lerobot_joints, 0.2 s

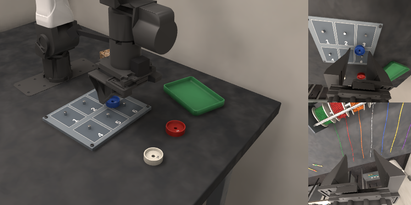R joints 0 20 80 75 89 2, 398 -296 123, 9 1 -100, 3 100 1, 75. L joints -2 -6 130 55 90 -2, 245 308 33, 0 0 -100, 1 100 0, 50. Camera 716 -86 434, -55 62 -57, 73 69 4
{"right_j1.pos": 0.2, "right_j2.pos": 19.9, "right_j3.pos": 80.1, "right_j4.pos": 75.2, "right_j5.pos": 89.4, "right_j6.pos": 1.6, "right_grip.pos": 100, "left_j1.pos": -1.8, "left_j2.pos": -5.8, "left_j3.pos": 130.5, "left_j4.pos": 55.2, "left_j5.pos": 90.1, "left_j6.pos": -2.4, "left_grip.pos": 67}

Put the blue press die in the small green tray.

{"right_j1.pos": 0.2, "right_j2.pos": 19.9, "right_j3.pos": 80.1, "right_j4.pos": 75.2, "right_j5.pos": 89.4, "right_j6.pos": 1.6, "right_grip.pos": 100, "left_j1.pos": -1.8, "left_j2.pos": -5.0, "left_j3.pos": 131.6, "left_j4.pos": 53.3, "left_j5.pos": 90.1, "left_j6.pos": -2.4, "left_grip.pos": 67}
